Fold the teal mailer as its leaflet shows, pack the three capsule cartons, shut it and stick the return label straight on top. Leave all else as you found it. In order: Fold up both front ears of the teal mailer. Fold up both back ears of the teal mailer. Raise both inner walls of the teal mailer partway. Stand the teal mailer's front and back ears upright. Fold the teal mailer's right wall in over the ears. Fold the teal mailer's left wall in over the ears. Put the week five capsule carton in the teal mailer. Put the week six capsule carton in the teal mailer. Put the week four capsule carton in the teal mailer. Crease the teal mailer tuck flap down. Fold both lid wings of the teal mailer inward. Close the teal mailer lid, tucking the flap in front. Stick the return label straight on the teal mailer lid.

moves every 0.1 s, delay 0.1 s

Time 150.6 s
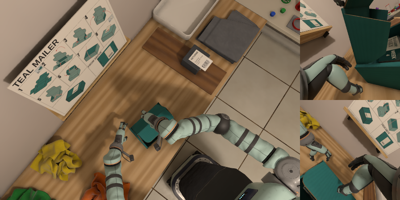C577 R500738280501600500428501569057t512504604i518575605m503574605e579734274 L469782275520593530500530405057t512495605i518426605m504426605e478709179

hold
hold
hold
hold
hold
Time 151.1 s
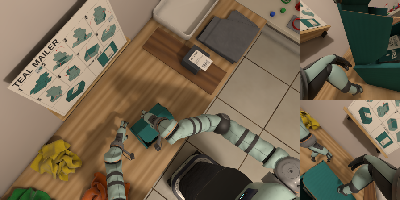C577 R500738280500600500428500569057t512504604i518575605m503574605e579734275 L470783275520594529500530405057t512495605i518426605m504426605e479711181

L503498499
hold
hold
hold
R505506496500502500500 L510503502500502501500
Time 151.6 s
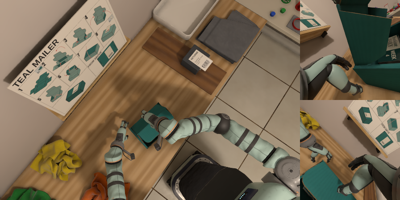C577 R500738280500600500428500570057t512504604i518575605m503574605e579734275 L470783275520594529500530405057t512495605i518426605m504426605e479710181

R509512494500503500500 L518508504500503501500
R508512495e506509503 L518508502500502500500
R505510497e505505503 L515505498
R503510497e504506501 L509501498
R503511497
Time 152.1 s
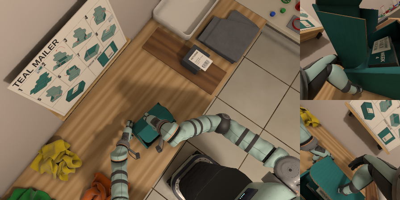C577 R502744278500600500430500571057t512504604i518575605m503574605e581739275 L477786276520594529497530405057t512495605i518426605m504426605e479713181

R503512498
R503512498t501500500
R503515499
R502517500
R500518501501501501500
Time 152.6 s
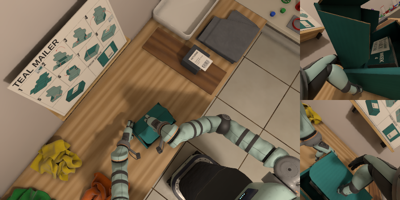C577 R503754277500600500430500571059t513503604i518575605m503574605e584745275 L477787276520594529497530405057t512495605i518426605m504426605e479713181

R499517502502500502500
R498515504501500501500t501503500
R497513505
R501513500504500504500t500505501 Li500501500
R506513495509500509500t500506501
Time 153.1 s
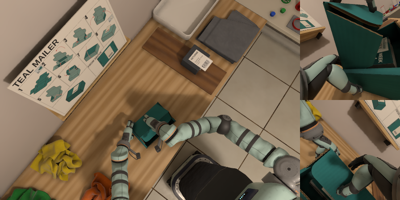C577 R502762278497600504430496572060t513501604i518575605m503574605e587749275 L477787276520594529497530405057t512495605i518425605m504426605e479713181

R508512493511500512500
R509512492512500513500t500507501
R508512492513500513500
R507513493513500513500t500506500
R507514493509500510500t500502500i500498500m500498500 Li501501500
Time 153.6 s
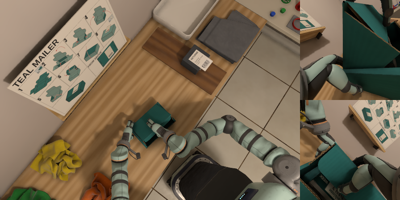C577 R505769275475593527435464567056t513505605i518575605m503575605e597759276 L477787276520594529497530405057t512495605i517425605m504426605e479713181

R506513494506499507500t500505500i500495500m500497500e511506503
R504508497t500504500i500494500m500496500
R502503499
hold
Ri500495500
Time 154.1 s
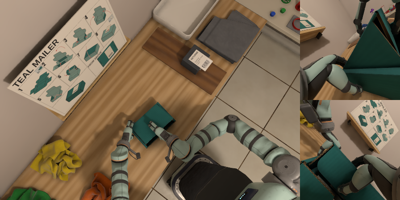C577 R506773274469590532437456564057t513505605i518575605m503575605e601761277 L477787276520594529497530405057t512495605i518426605m504426605e479713181

R502500499t500503500i500497500m500498500
R505499496497501497500t500501500i500499500m500499500
R507498493494500494500t500499500i500501500m500501500 Li500501500
R507499494491500490500t500499500 L501498499
R505500496488500488500t500499500i500500501m500501500 Li499500500
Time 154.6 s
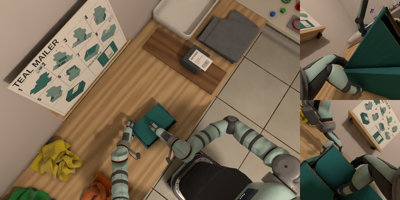C577 R508773272475593526435463566062t513502605i518578605m503578605e600762276 L477787276520594529497530405057t512495605i518426605m504426605e479713181

R503502496487500488500t500499500i500500501e490496495
R503504497489500489500t500497500i500502500m500502500 Li500499500
R503506497492500492500t500497500i500502500 L498497500
R502508498495500495500t500497500m500501501 L495495501
R502509499m501500501 L494493501
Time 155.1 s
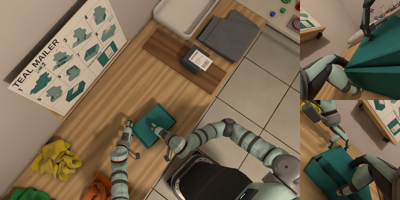C577 R510776270492599508431489571069t513499605i518581605m503582605e596762272 L476786276520594529497530405057t512495605i518426605m504426605e479713182

R502507499499500499500 L494493501
R501504499i500499500 L494494501
L494495501
R501500500
Rm501499501
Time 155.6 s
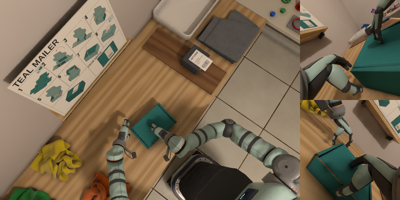C577 R510778269494600507431491571070t513498605i518581605m503582605e596762272 L472784277520594529496530405057t512495605i518426605m504426605e480711183

hold
Rm501498501
R500497500t500502500i500497500m500497500 L500495499t500499500i500503500m500503500
R500484500t500508500i500491500m500492500 L498480499t500496500i500505500m500505500
R502469500t500511500i500488500m500489500 L497463497i500505500m500505500
R508463505501500502500t500511500i500488500m500488500 L498457489499501501500i500505500m500505500
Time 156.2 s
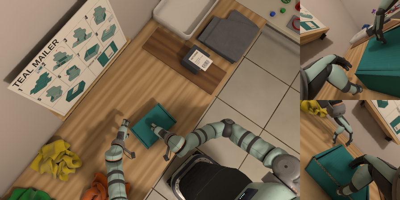C577 R510774270494600506431491571060t513502605i517575605m504577606e595762272 L471778277520594529497530405052t512494605i518429605m504429605e480709182

R515465514503499503500t500510500i500488500m500488500e505492513 L500460479498502502500t500497500i500505500m500505500
R525476525505499505500t500510500i500490500m500488500e521496522 L503471466496503503500t500497500i500505500m500505500
R532487533506499507500t500509500i500495500m500494500e537501525 L505482456494504504500t500496500i500505500m500505500
R534492536507499507500t500503500i500497500m500495500e545502525 L505487451494505504500t500496500i500505500m500505500
R535493536507499507500t500503500e548499523 L505488450494506504500t500496500i500505500m500505500
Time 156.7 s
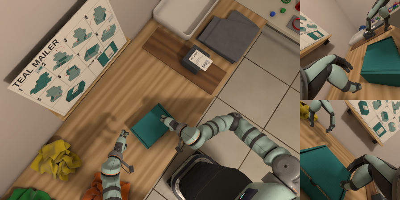C577 R524761284483597515431477568030t513517605i517560605m504561606e609760282 L471762257515596522490523403039t512488605i518437605m504437605e478686166

R535494536507499507500t500502499i500497499m500497499e551498520 L505489449494506505500t500495500i500505500m500505500
R534494536507499507500t501509498i500493499m500496499e552496516 L506489449493505505500t500495500i500505500m500505500e504481464
R534494536506499508500t500502500i501500500m499500500e553494512 L506489449493505504500t500495500i500505500m500505500e504487461
R534494536506499508500m500501500e554492508 L505488449494506504500t500495500i500505500m500505500e506490460
R534494536507499507500i500503501e552490504 L505488449493506505500t500494500i500505500m500505500e508492458
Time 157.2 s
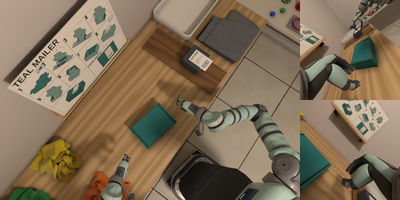C577 R541758303470592526433461563022t513522604i518557605m503558605e633759289 L473757231508599512480513403026t513482605i518444605m504444605e480677148

R534494536507499507500e551489500 L505488449493505505500t500494500i500505500m500505500e509499455
R534493535507499508500e549488496 L504489448493505504500t500494500i500505500m500505500e509509450
R534493535507499508500 L504490452493505504500t500494500i500505500m500505500e509518451
R533494536507499508500 L502493470t500494500i500505500m500505500
R533495536507499508500 L500497490498501501500t500494500i500506500m500505500
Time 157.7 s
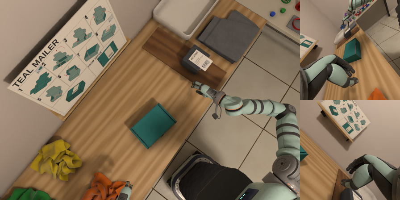C577 R560755323457583537439444555025t513520605i518559606m504559605e662752287 L474751205500600501470501404010t513474605i518451606m504451605e485680120

R533495537506499508500 L500499499t500494500i500506500m500505500
R534495537506499508500 Lt500494500i500505500m500505500
R534494535507500508500 Lt500494500
R533494534507500508500 Lt500495498i500505498m500502499
R531499534507499507500 Lt501487495i499508497m500504498
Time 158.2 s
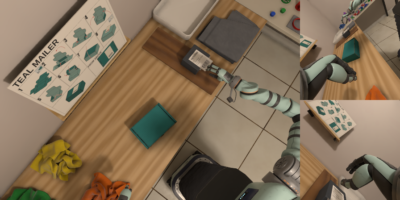C577 R578752344446570546447429546025t513520605i518559606m504559605e679746281 L474751204500600500470500405000t513467605i518458606m504458606e485681117

R528507532506499507500
R517521522504500505500 Lt501490497i499504498
R506530510502500502500 Lt502495499i500501500m500501500
R500521503 Lt501496499m500501500
Lt501497499i501500500m500500499
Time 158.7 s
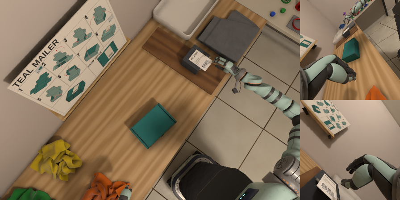C577 R588762356440562550452421539025t513520605i518559606m504559605e681750277 L474751204500600500470500405000t512466605i518460605m504459605e485681118

R500499498 Lm500500499
hold
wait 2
R500498499
L500498498
R500498499
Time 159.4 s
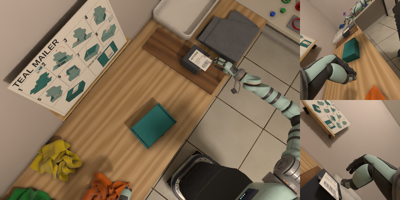C577 R588762356440562550452421539025t513520605i518559606m504559605e680751277 L474751204500600500470500405000t512466605i519459605m503459604e485681118

R500498499
R500498499
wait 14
Lt501496499
hold
hold
hold
hold
hold
Lt501497499
hold
hold
hold
Lm500501500
hold
hold
hold
hold
hold
hold
hold
hold
hold
hold
hold
R502513499
R504528499
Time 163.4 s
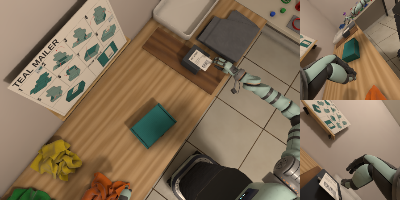C577 R588763356440562551453421539025t513520605i518559606m504559605e680751277 L474751204500600500470500405000t512466605i519459605m503459605e485681117

R502530500
R498526502
R494516505
R491507507
R489502508
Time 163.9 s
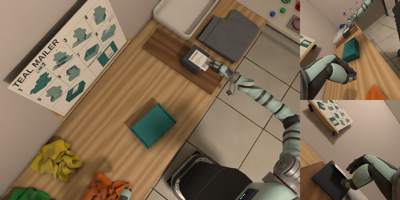C577 R586777358439562550453421539025t513520605i518559606m504559605e676759275 L474751204500600500470500405000t512466605i519459605m503459605e485681117

R490500507
R495499504
hold
hold
hold
hold
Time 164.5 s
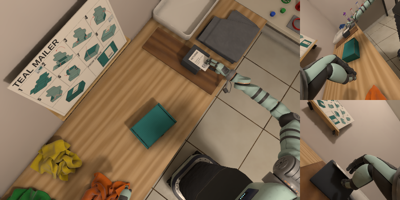C577 R583778361440562550453421539025t513520605i518559606m504559605e671759278 L474751204500600500470500405000t512466605i519459605m503459605e485681117

R500498499
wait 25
Rt500506500i500494500m500496500 L501500518502501498500e491499519
Rm500495500 L502502538505503496500e483503536
Rt500506500i500493500 L503504545506504495500e482508539
R500498500t500505500i500493500m500495500 L503504545506504495500e484511539
